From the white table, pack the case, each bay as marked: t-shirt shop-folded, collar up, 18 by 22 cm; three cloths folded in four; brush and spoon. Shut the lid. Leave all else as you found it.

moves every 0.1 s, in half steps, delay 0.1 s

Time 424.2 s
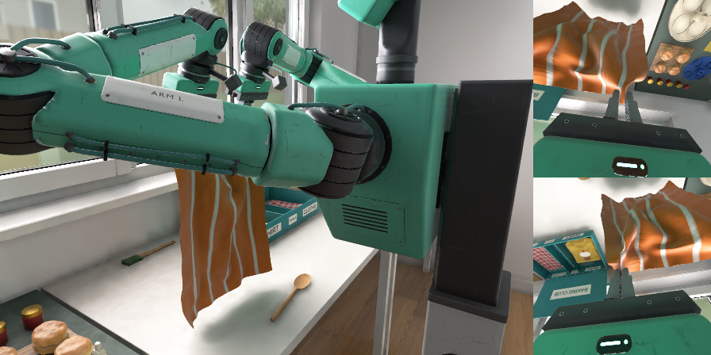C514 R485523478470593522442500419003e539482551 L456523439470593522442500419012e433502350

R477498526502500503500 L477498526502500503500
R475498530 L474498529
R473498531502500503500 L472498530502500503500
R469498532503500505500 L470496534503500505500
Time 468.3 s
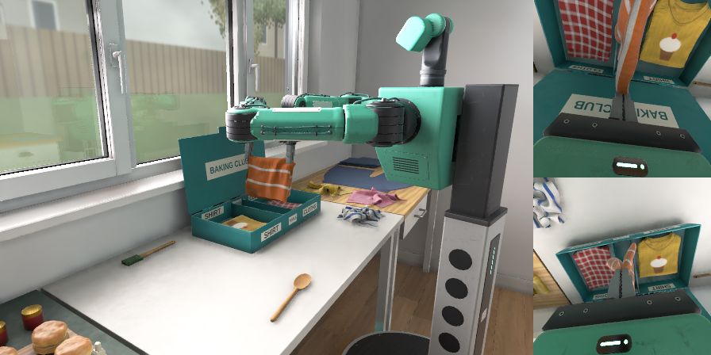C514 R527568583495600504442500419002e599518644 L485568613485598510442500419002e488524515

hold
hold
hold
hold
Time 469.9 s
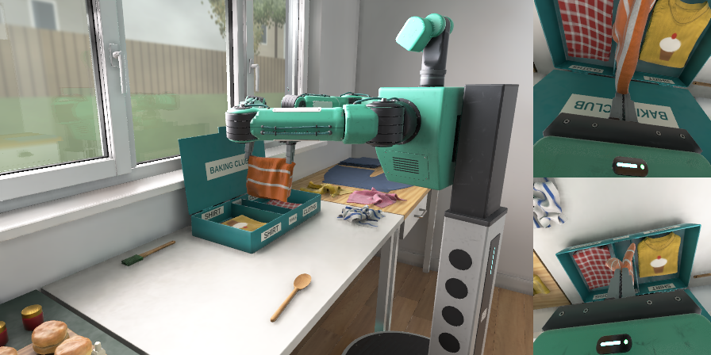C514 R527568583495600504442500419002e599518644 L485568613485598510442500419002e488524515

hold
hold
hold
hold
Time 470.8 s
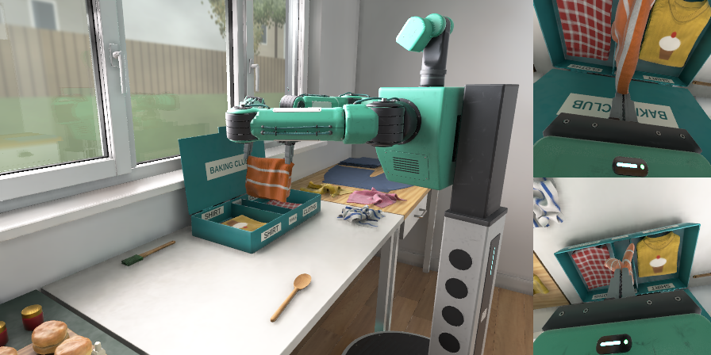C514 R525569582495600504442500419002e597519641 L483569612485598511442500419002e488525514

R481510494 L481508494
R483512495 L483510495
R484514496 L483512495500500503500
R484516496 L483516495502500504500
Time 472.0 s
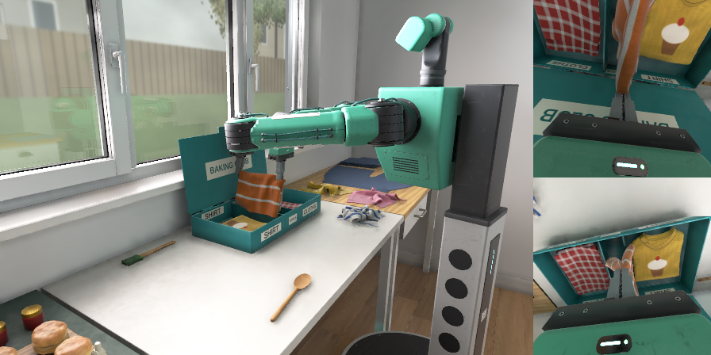C514 R518586582493600503442499419002e596529639 L476586612483598511442499418002e488532513

R525528529494500503500e527520536 L524528530495500506500e508508545
R525524529493500505500 L524524530494500503500
R524520530493500505500 L524520530494500503500
R524520530494500503500 L525520529496500504500
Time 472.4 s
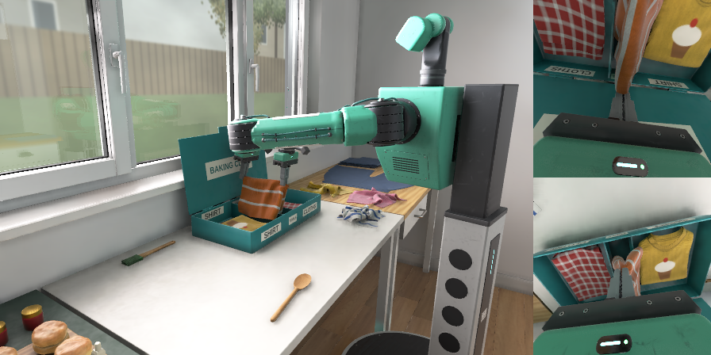C514 R522592589490600498442493419002e603533648 L480592618480598507442494419002e490534522

R525518529496500504500 L524518530
R524518527496500504500 L523518529497500503500
R522516526494500503500 L522516526497500503500
R519514523496500502500 L521514525497500503500
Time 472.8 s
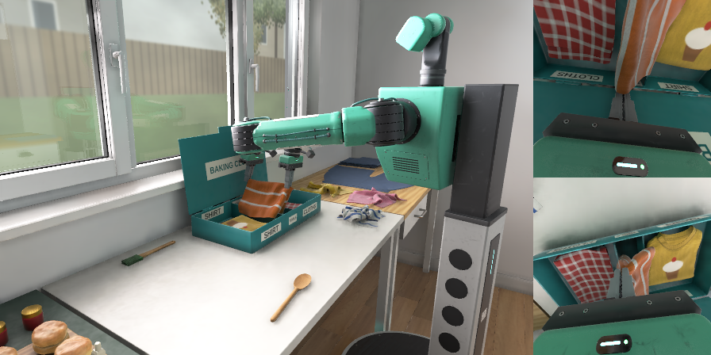C514 R527597595487599495442489419002e609537655 L485597625478597505442491419002e492536530

R518512522497500503500 L518512522497500503500
R518512519497500503500 L518512519497500503500
R516512518496500502500 L516510518
R515510516 L515508516499500501500
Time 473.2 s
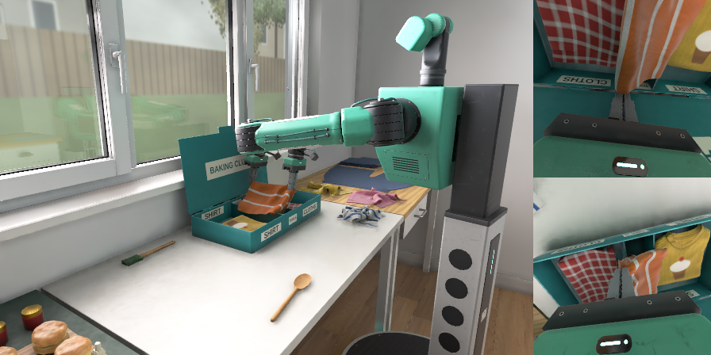C514 R530600599486599493442486419002e613539658 L488600629476597503442488419002e494537535

R513506512499500501500e512500511 L512506514499500501500
R512506511499500501500 L512506514499500501500e510498525
R510506512499500501500 L512506511499500501500
R512506511499500501500 L510504509499500501500
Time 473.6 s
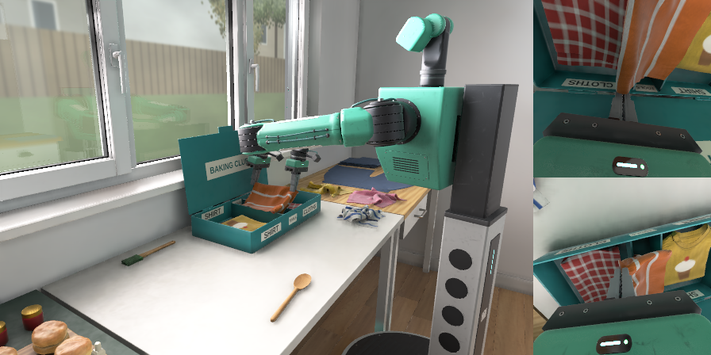C514 R532602603485598491443484420002e617540661 L490602633476597502443487419002e496538540

R507502507499500501500 L507502507
hold
hold
hold
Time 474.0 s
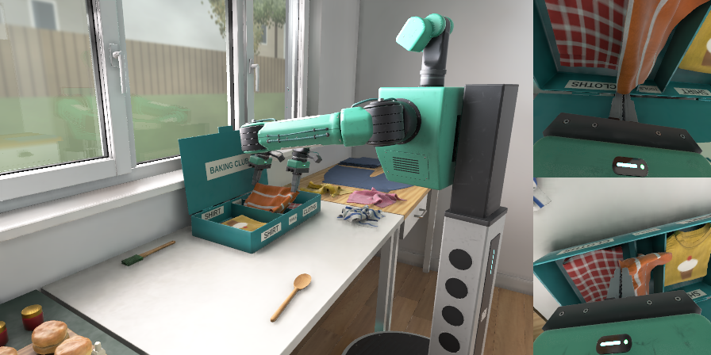C514 R533603604484598490443483420002e619540662 L491603634475597501443486419002e497538541

hold
R507498504 L506498503
R510500509499500501500 L509500508499500501500
R512500511 L510500512
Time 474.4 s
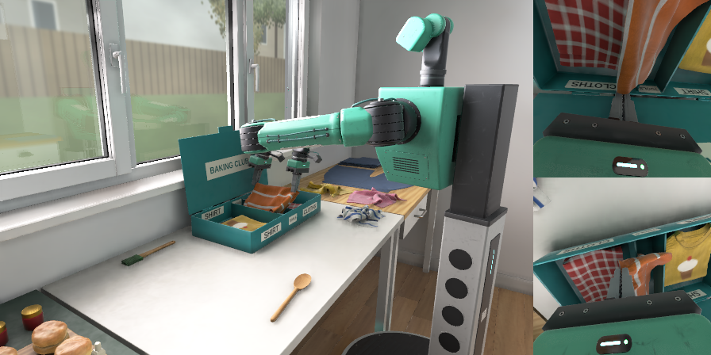C514 R534603605484598490443483420002e620541663 L492603634475597501443486419002e497538542

R513500512 L512500514499500501500
R515502516497500500500 L513500515
R516504518 L516502518499500501500
R518504519 L519502520
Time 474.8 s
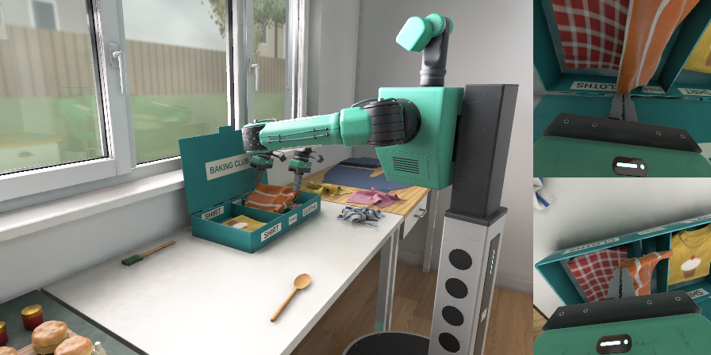C514 R536604608484598489443481420002e623542666 L494604638475597500443485419002e499539546

R519504523499500501500 L519504523497500503500
R521504525 L519504523
R522504526497500503500 L522504526
R522506526 L521506527
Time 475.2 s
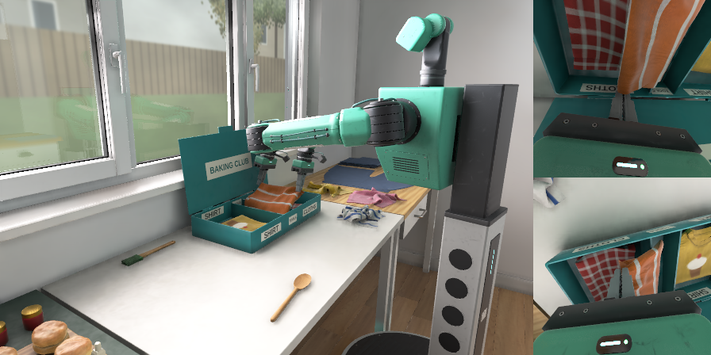C514 R540605613483598488443480420002e630543669 L498605643474596499443483420002e503540552

R522506526497500500500 L521506527499500501500
R521506525 L521506525
R519506523e522500512 L519506523
R517508520e522498512 L517506520
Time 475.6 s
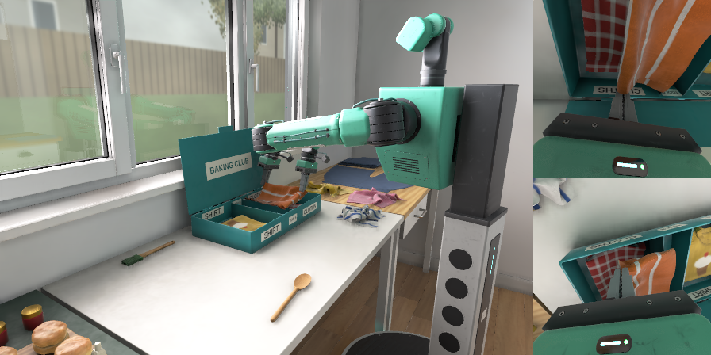C514 R544607619482597486443478421002e636543672 L502607649473596498443482420002e508541559

R515506516499500501500 L515506516
R515504513 L513504512
R513504512 L512502511
R509502511 L509502511e515498519
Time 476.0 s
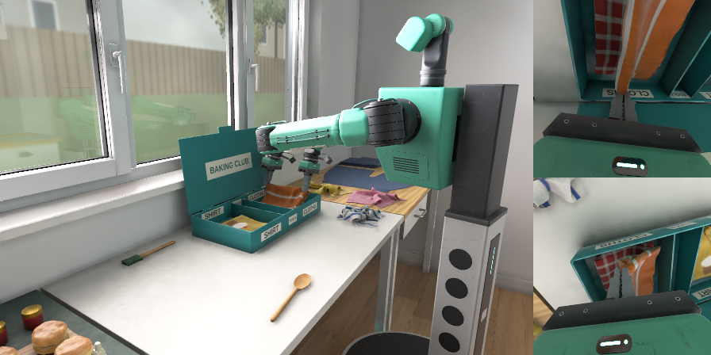C514 R547608623482597486443478421002e639544674 L505608652473596498443482420002e510542561

R508502510 L508502510
hold
hold
hold
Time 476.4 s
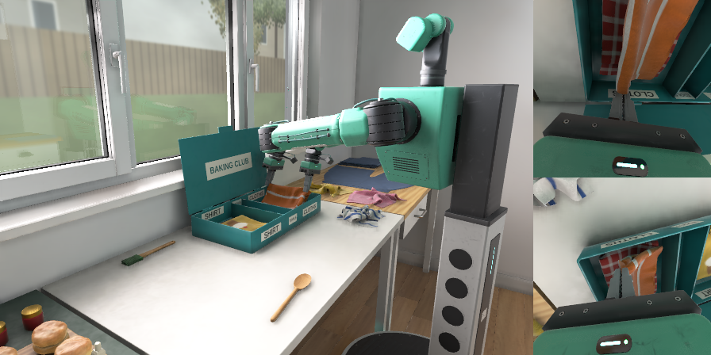C514 R548609625482597486443478421002e641544675 L506609655473596498443482420002e512542564

hold
hold
R504502501 L503502500
R506506503 L506506503
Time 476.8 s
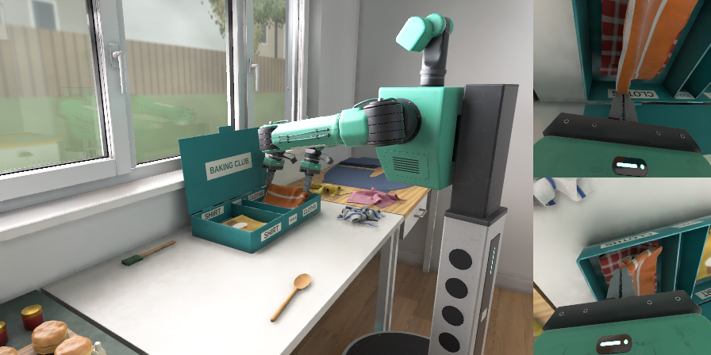C514 R548609625482597486443478421002e641544675 L506609655473596498443482420002e512542564

R506508503 L506510505
R504510504 L506510505
R506512505 L506512505
R507514507 L507514507
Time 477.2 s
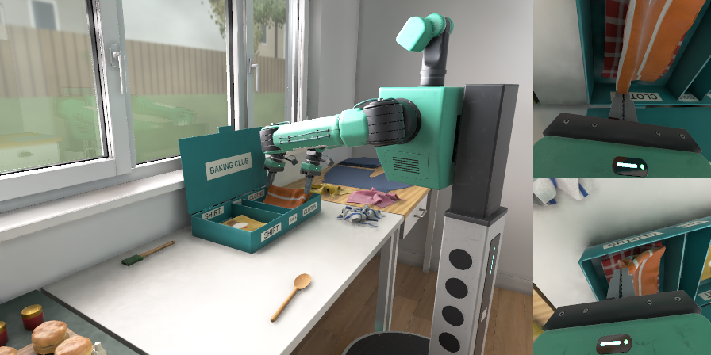C514 R549612626482597486443478421002e642545675 L507612656473596498443482420002e514543565

R509518508499498501500 L509518508501502501500
R510520509 L509522508
R509522508 L509524508
R507522507 L508524510
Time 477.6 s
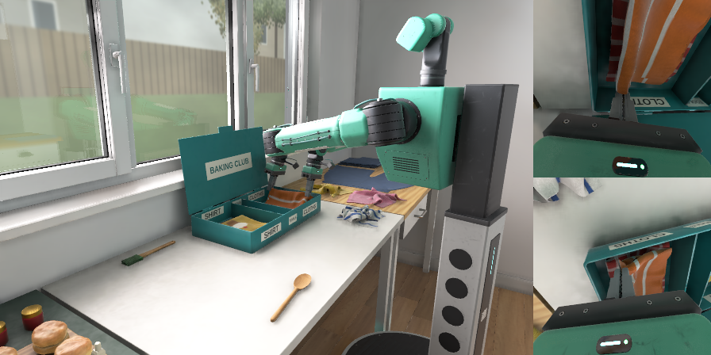C514 R551616628481597485444477421002e645548675 L509617658473596498442482420002e517546568

R507520507 L506524508
R507520507 L506524505
R506520505 L506522503
R506518503 L506518503
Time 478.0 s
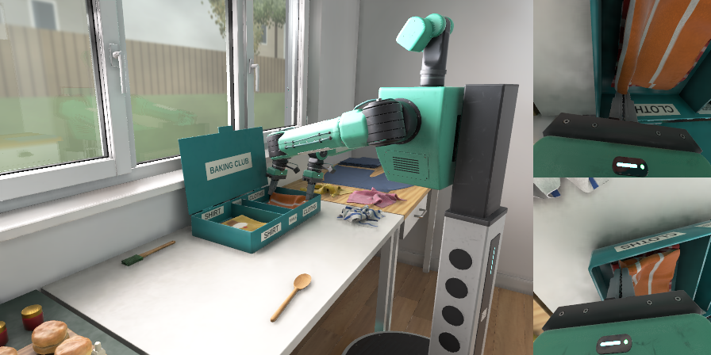C514 R552621630481597485444477420002e647551675 L510623660473596498442482420002e520549570

R504514501 L503514503
R503512503 L503514500
R503510503e500500500 L501512499
R503508500 L503508500
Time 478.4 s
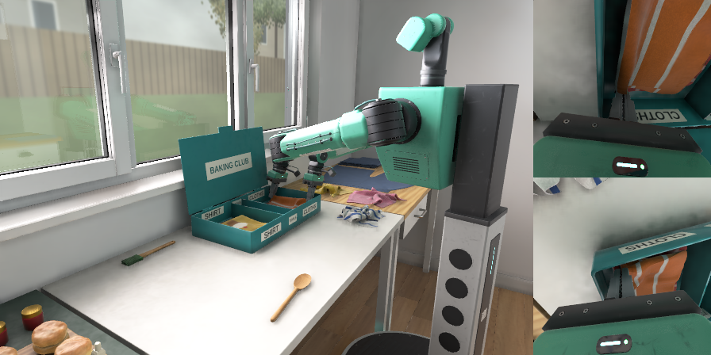C514 R553625631481597485444477420002e647552675 L511626661473596498442482420002e522551571

L503504500
L501500499
R501498499
hold
hold
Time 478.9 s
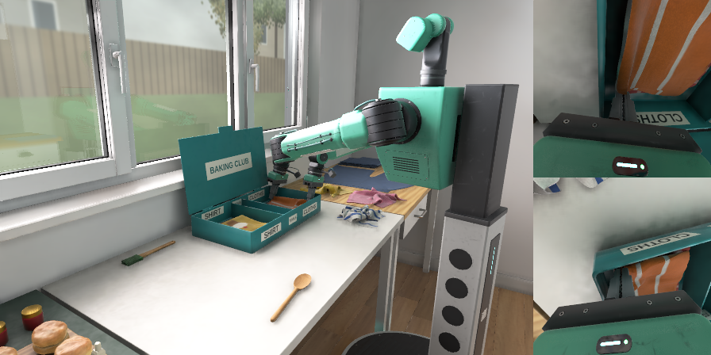C514 R553625631481597485444477420002e647551675 L511627661473596499442483420002e522552571

hold
L498498496
hold
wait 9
R500498494501500501510 L498496496500500500510
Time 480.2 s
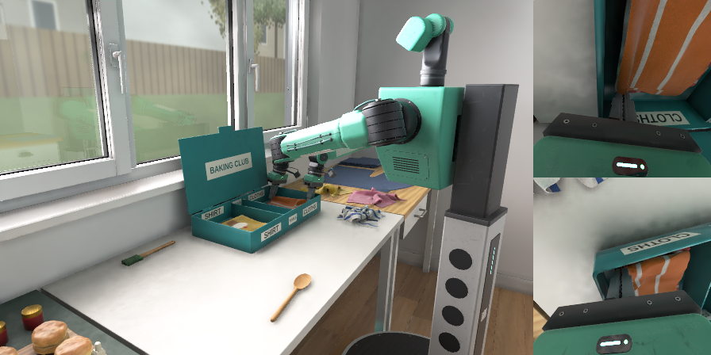C514 R553625631481597485444477420002e647552675 L511627661473596498442483420002e522552571

R498496493501500501515 L497496494500500500515
R497496492 L497496492
R495496493 L497496492
R497496494 L498494493
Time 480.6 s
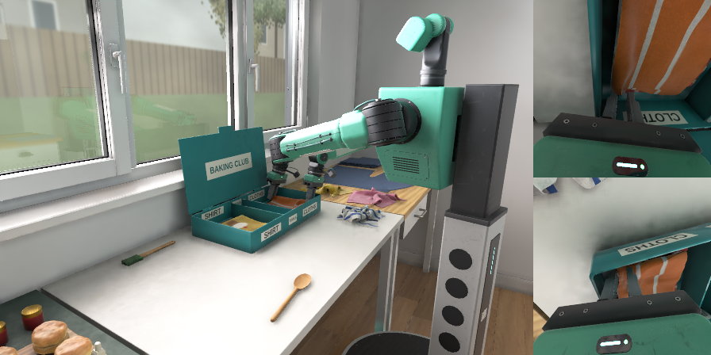C514 R552625630481597485444477420017e646552675 L510627660473596498442482420017e521552570

R500494497 L501494496
R503488497 L503488497e502490507
R506480497 L504480496
R507470495 L503470494
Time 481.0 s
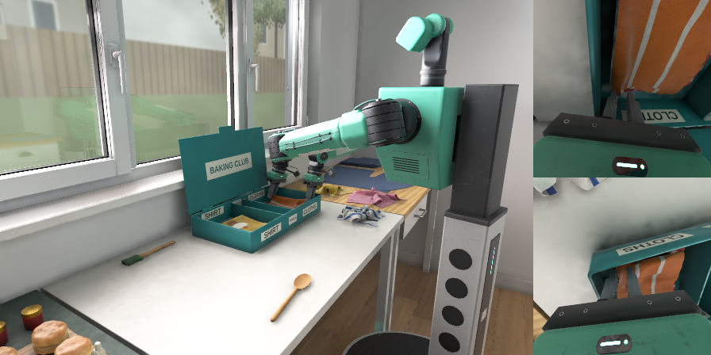C514 R552623630480597485444477420017e647551675 L510624660473596498442482420017e520549570

R505464494 L505464494
R507456493 L505454494
R508450491 L507450493
R508446491 L507446493
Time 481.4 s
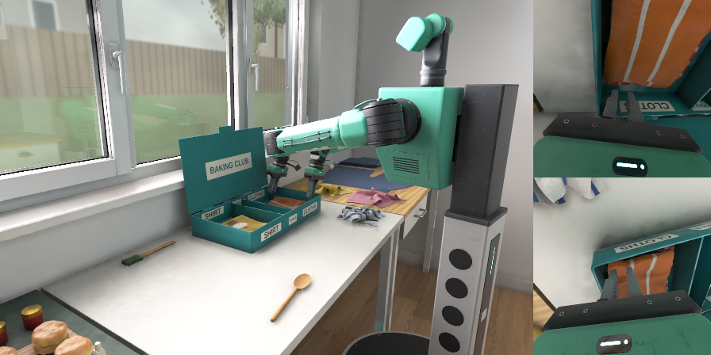C514 R554614629480597486444477420017e648547677 L511615659473596499442483420017e517545568

R508444491e499468507 L508442494
R510446492 L508446494
R508454494 L507454493
R504472496 L504472496e499484501
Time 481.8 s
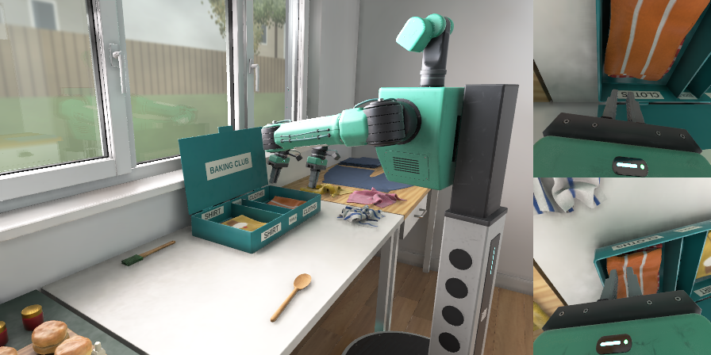C514 R555603627480597486444477420017e648540678 L513604658473596499442483420017e514540567

hold
hold
hold
hold
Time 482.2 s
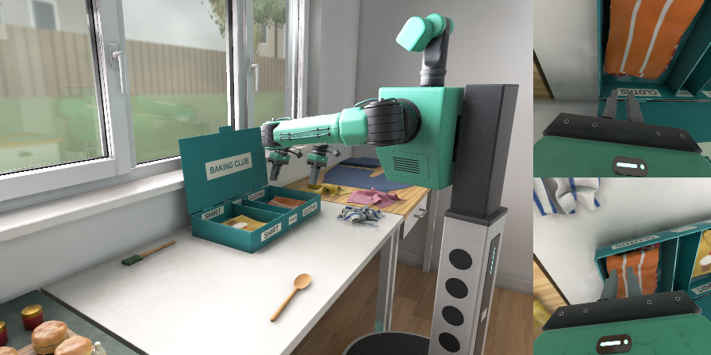C514 R555601627481597486444477420017e648540678 L513603658473596498442483420017e514539567

hold
B498497502
B492489509
L503496497 B484477519
R507496498500500500500 B476465528
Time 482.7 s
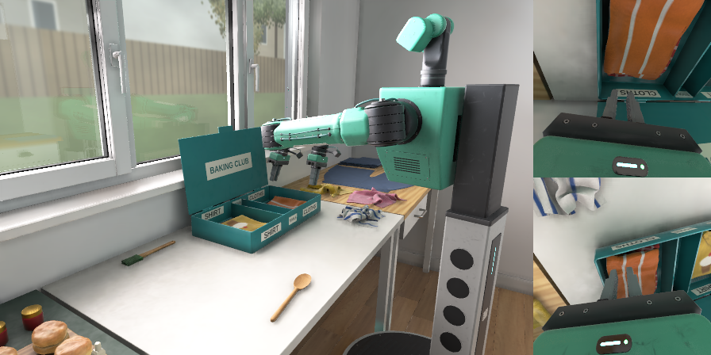C514 R556602626481597485446477419017e650540679 L513604656473596498444483419017e518539564

B471456534
B468452537
B467451538
B469454537
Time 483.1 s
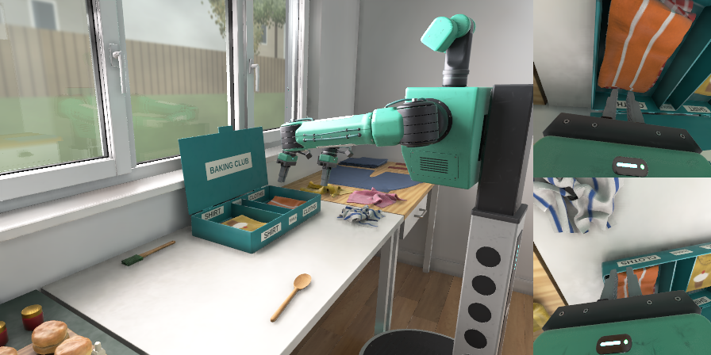C514 R571601620483597483454477414017e658540683 L525603645473596495453483414017e539539554

B474460532
B480469525
B487481515
hold
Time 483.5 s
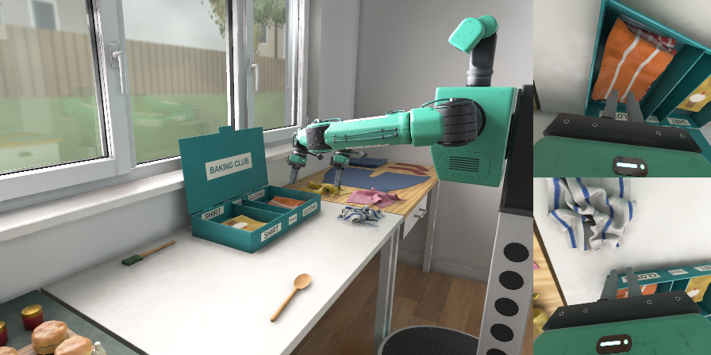C514 R582601617484597482462477410017e662540686 L534603638474596493460482410017e554539548

hold
hold
hold
hold
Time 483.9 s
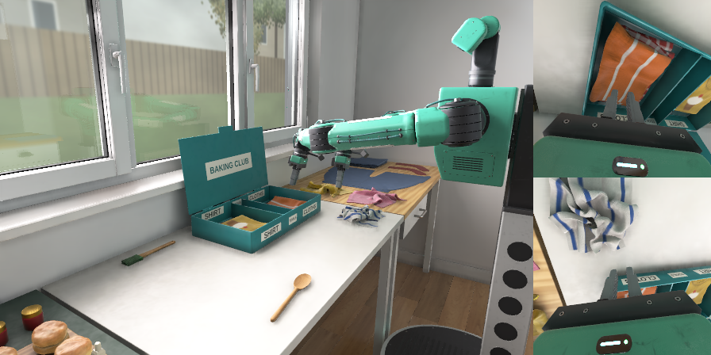C514 R581602616485597482462477410017e662540686 L533604637474596493461483410017e554539548

hold
hold
hold
hold
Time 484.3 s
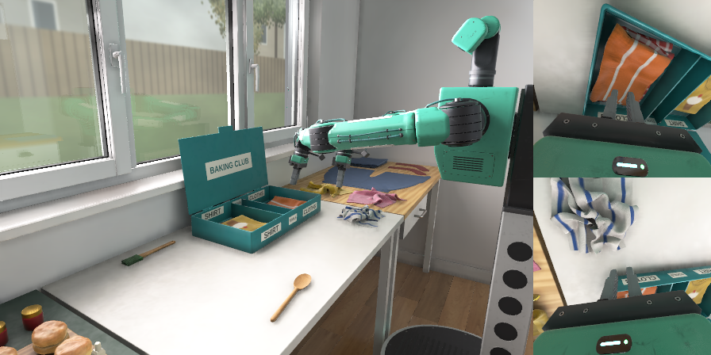C514 R582601616484597482462477410017e662540686 L534603637474596493461482410017e554539548

hold
R510498503502502499500 L511498487502500499500
R516498506503502498500 L518498477502500496503
R520498508503502498500 L521496471503500493500
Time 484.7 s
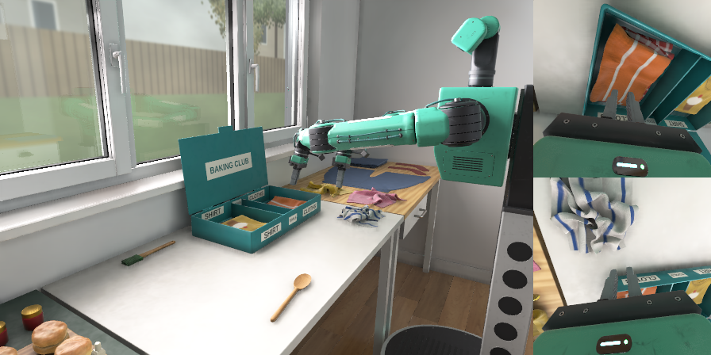C514 R583602617485597482461478410017e663540687 L535603635475596493461483410017e553540545

R520498508503502498503 L522496469503500493504
R523500508505504497500 L527498469505500494500
R527500510505504497503 L530500466504500492500
R528498512505504497500 L534500461504500492500
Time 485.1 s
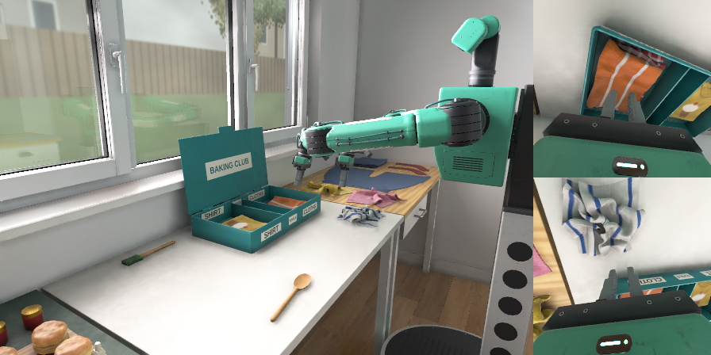C514 R588602619487598486459481411021e666539688 L540603629479598496460488409021e549541537

R533498511507504495500 L537498459504498492505e486506459
R536500513507504495500 L542498458505498489500e486506456
R539502514507506495504 L545498456506500488503e488510455
R542502514508506494500 L552498453506500488500e489514449
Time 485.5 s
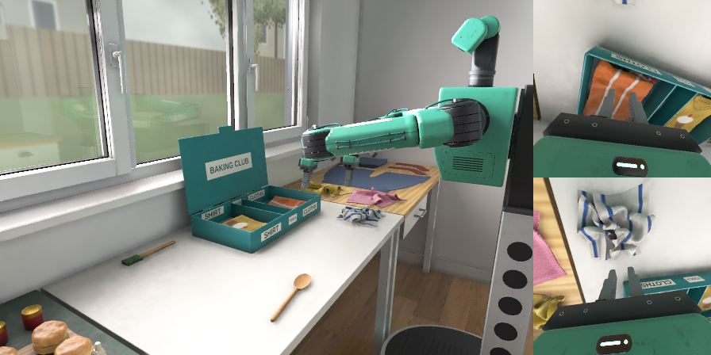C514 R595602622489599490456486411025e670538691 L549603621486599500460494409029e546543527

R545502515510506493500 L559498451505500487504e491514453
R546502514508506494500 L564500452504498488500
R549502514508508494505 L567500453501498492504
R554502513510508493500 L572506454499498496500
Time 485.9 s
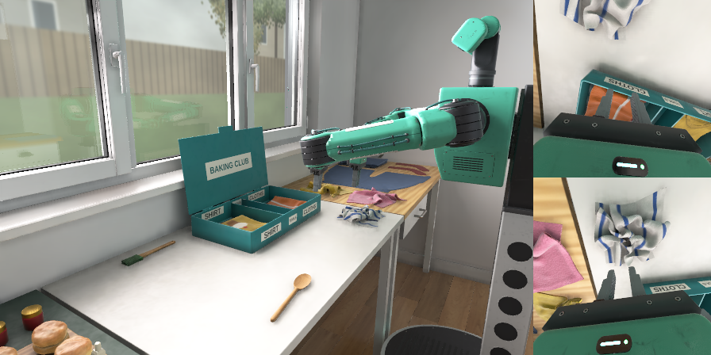C514 R604603626493600497451494413030e675536693 L561603610494600504460501408037e544546517

R555502512509508491504 L577510453498498497504
R554504511504508495500e530494511 L578512454497496495500e501514487
R556506510500508497504 L578516457497496495504
R557508508499508498500 L575518461498498497500
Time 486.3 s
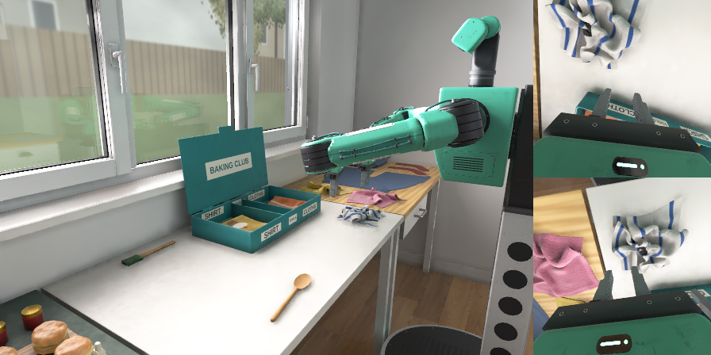C514 R616604629497600502445500416038e682535696 L578606601497600502462501407045e545549513

R556510507499508498503 L575520461498498497504
R552510505499508498500 L569520463497498495500
R547512501499508498503 L563520468498498497500
R543512499499508498500 L558522474499498498500e507520507
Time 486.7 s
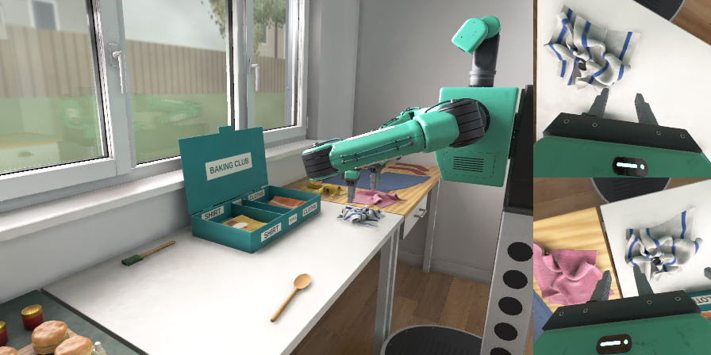C514 R628606630498600501440500420044e691537698 L593611593499600500464500407049e547555513

R537512496499506498500 L553524477499496498500e509518509
R530512494499506498500 L549526480
R523512491499506498503 L543526484
R517514490499506498500 L538526488500498500500
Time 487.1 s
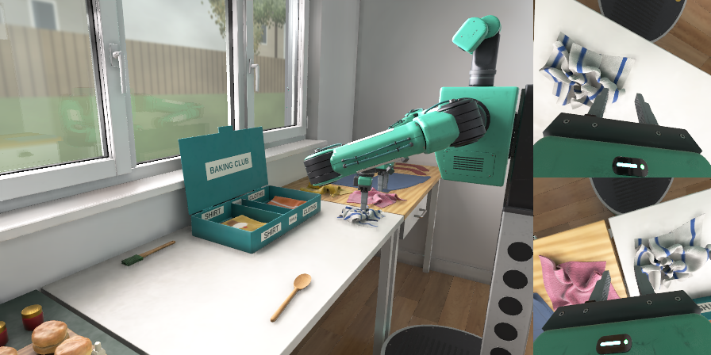C514 R634609630499600500437500422044e695538699 L603615589500600500466500406049e548558514

R516516491502506499500 L535526490
R514516492502506499500 L530524491
R511516492500506500500 L529522492
R510518493500506500500 L527520493502498499500
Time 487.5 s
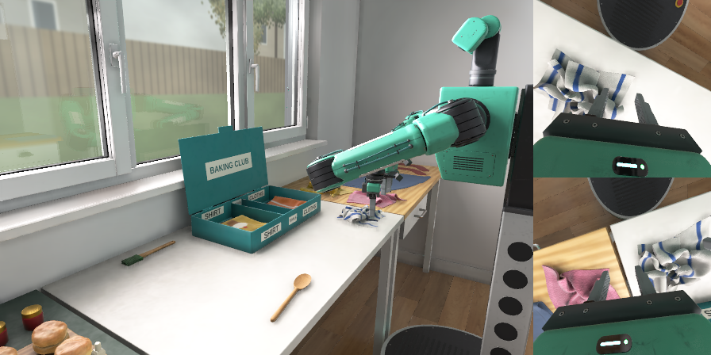C514 R638613628500600500433500426047e697542698 L611622587500600500467500406049e551565517

R508516494500504500500 L524518493
R505508494 L513510494
hold
hold
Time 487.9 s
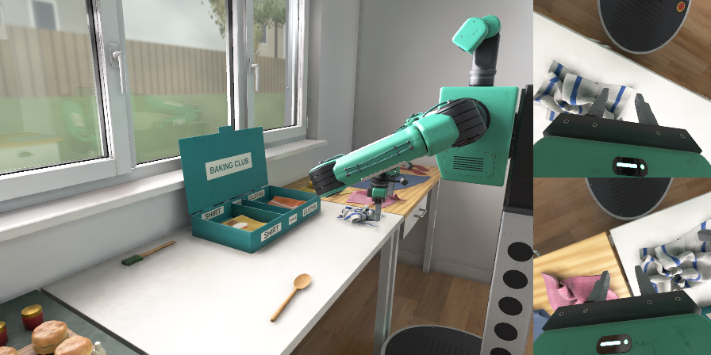C514 R640616627500600500431500428047e697543698 L615625586500600500468500405049e553568517

hold
L502504499
L500510500
L499516498
L499518498
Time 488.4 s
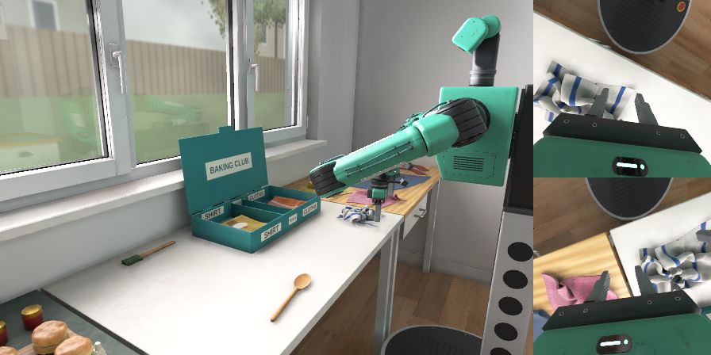C514 R640616627500600500431500428047e697543698 L615627586500600500468500405049e553569517

L499520498500498500500
L500520500
L502516499e500500503
L500512497e500498503
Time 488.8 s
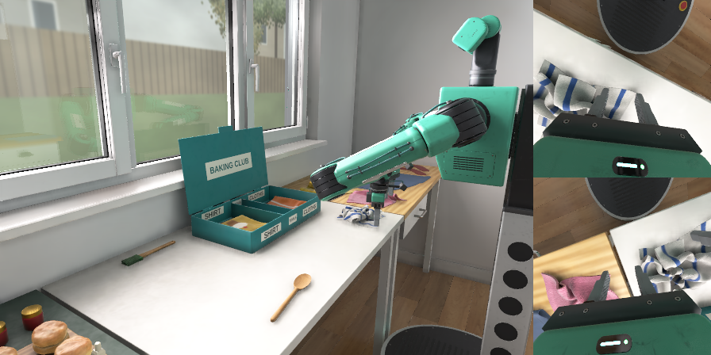C514 R639616627500600500431500428047e697543698 L615632586500600500468500405049e554570517

Le500500500
hold
hold
hold
L502502499
